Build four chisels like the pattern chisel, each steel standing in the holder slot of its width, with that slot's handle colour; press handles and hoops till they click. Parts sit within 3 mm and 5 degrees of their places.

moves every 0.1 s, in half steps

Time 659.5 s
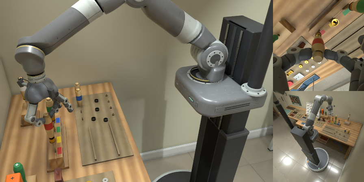C532 R419660443502600501548498588021t500476658i530595676m500521661r470596676e501548473

R500512498
R500512500
R500512498
R500510498
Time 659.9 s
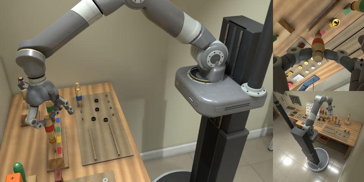C532 R419663443502600501548498588021t500476658i530595676m500521661r470596676e500549473

hold
hold
R500500500
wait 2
R500506502
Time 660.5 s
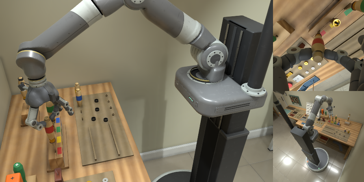C532 R419664443502600501548498588021t500476658i530595676m500521660r470596676e500550472

R501514504
R501520504
R500526502
R500532500
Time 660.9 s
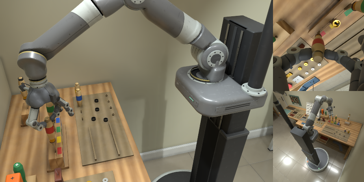C532 R419665443501600501548499588022t500476658i530595676m500521660r470596676e500550473

R502538500e487516504
R502540500
R502538502
R502528502
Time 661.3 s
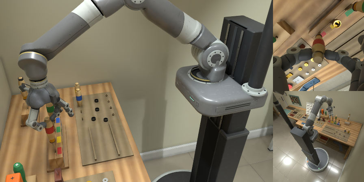C532 R419665443500600500548500588022t500476657i530595676m500522658r470596676e499550473

R502516502
R502506502
R502496502
R500490502
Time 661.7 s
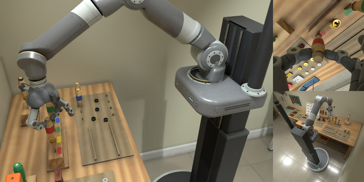C532 R419665443501600501548499588022t500476658i530595676m500521660r470596676e500550473

R500484500
R500484500
R500490500
hold
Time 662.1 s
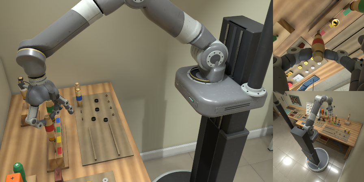C532 R419662443502600501548498588021t500476658i530595676m500521660r470596676e501549473

hold
R500498500
hold
R500500500
R500506500
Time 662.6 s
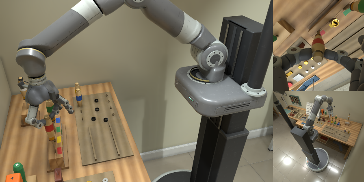C532 R419662443502600501548498588021t500476658i530595676m500521660r470596676e501549473

R500512500
R500512500
R500510500
hold
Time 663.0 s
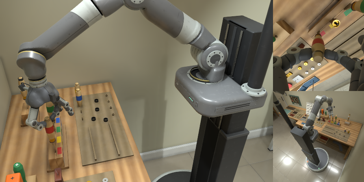C532 R419665443502600501548498588021t500476658i530595676m500521660r470596676e500550473

hold
R500500500
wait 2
Rt500518489m500470481
Rt500506497m500489495
Rt500499500m500501500
Rt500498500m500502500
Rt500496500m500504500
Rt500495500m500504500
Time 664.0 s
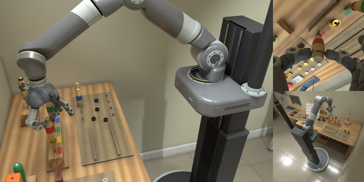C532 R419665443502600501548498588027t500473658i530595676m500524660r470596676e500550473

Rt500495500i500514493m500505500r500514492
Rt500497500i500520489r500517490
Rt500499500i500522486m500502500r500516490
R500496500i500516489r500516489
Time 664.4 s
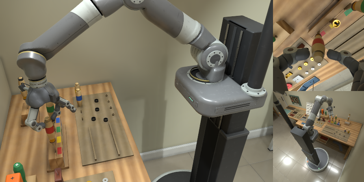C532 R419665443502600501548499588034t500470658i530616664m500528661r470613666e500550473

R501478504i500511492r500513490
R500456512i500506495
R503436535r500503497
R504428557i500502498r500504496
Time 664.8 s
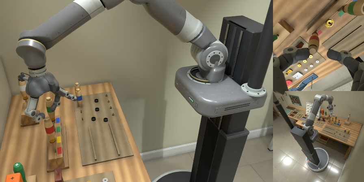C532 R419654449501600501548499588034t500470658i530622660m500528661r470621660e503545475

R505430577i500504497e527464540
R506438586e526468544
R505446592i500502498r500505496e524472542
R507452596e523476540
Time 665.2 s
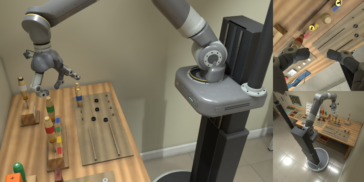C532 R420641468501600501548499588034t500470658i530625657m500528661r470623658e510538484

R506460600r500503497e521480537
R506466602e519486537
R506472602e517490537
R505478604e513492536
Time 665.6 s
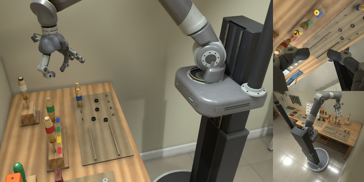C532 R421633490501600501548499588034t500470658i530625657m500528661r470625657e514534493

R507488606e509496538
R507496608
R505506608
R505518604
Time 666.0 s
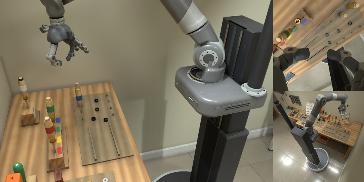C532 R423633514502600500548499588034t500470658i530625657m500528661r470625657e515534501

R506532600502500502500
R505542596
R506558588
R505570579
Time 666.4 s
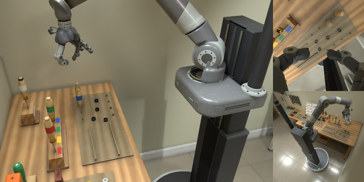C532 R424644535501600501548499588034t500470658i530625657m500528661r470625657e513538509

R505582567e480536544
R502590555
R502596541
R502600531500500502500
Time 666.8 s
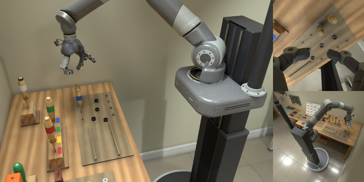C532 R425665546501600501548499588034t500470658i530625657m500528661r470625657e507547518

R501602520
R500598512
R501580506
R500558502
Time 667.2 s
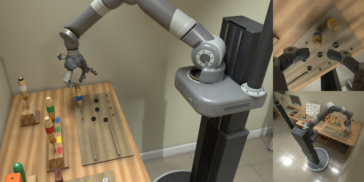C532 R425683549501600500548500588034t500470658i530625657m500528661r470625657e501557522

R500530500e495514509
hold
hold
hold
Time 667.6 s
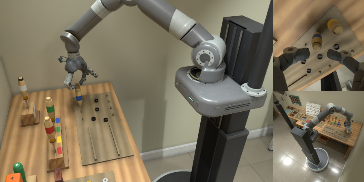C532 R425687549500600501548499588034t500470658i530625657m500528661r470625657e500559523

hold
hold
R500514498
R501528496
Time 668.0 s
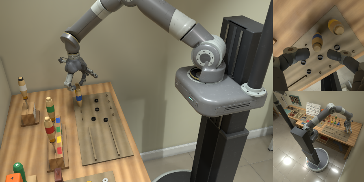C532 R425689548500600501548499588034t500470658i530625657m500528661r470625657e500560523

R501536496
R500534498
R500530498
R500524500
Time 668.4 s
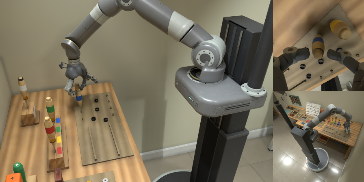C532 R425696548500600500548499588034t500470658i530625657m500528661r470625657e497564524

R500516500
R500508500
R500502500
hold
hold
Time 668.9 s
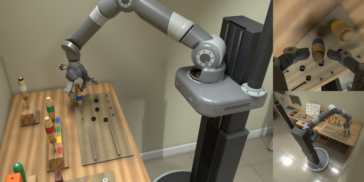C532 R425698548500600501548499588034t500470658i530625657m500528661r470625657e497565524

Rt500505500m500494500
hold
Rm500494500
Rt500503500m500494500
Rt500498500m500499499
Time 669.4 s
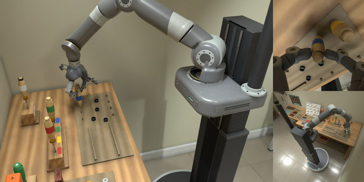C532 R425698548500600501548499588024t500474658i530625657m500522661r470625657e497565524

Rt500507496i500497503m500486492r500497503
Rt500516491i500493506m500473483r500493506
Rt500523486i500493506m500466476r500493506
R500498500i500492506m500467477r500492506
